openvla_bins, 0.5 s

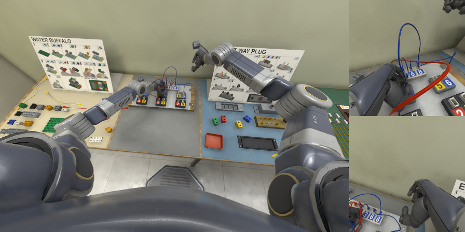R 102 -286 693, -43 30 85, 15 -91 40, 18, tips 16 24 106, 17 70 108, 6 44 74, -10 40 66, -21 39 60. L -59 -164 806, 52 39 76, -6 90 -43, 0, tips 19 -35 105, 19 -55 108, 6 -45 62, -10 -43 56, -22 -42 51. Base. Camera 665, 0 -50 -87

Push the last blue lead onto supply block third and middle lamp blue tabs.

128 128 129 128 128 128 47 128 128 128 128 128 128 128 128 128 128 128 128 128 128 128 128 122 119 128 128 128 0 127 141 135 125 111 136 128 130 136 128 130 135 129 131 134 128 128 128
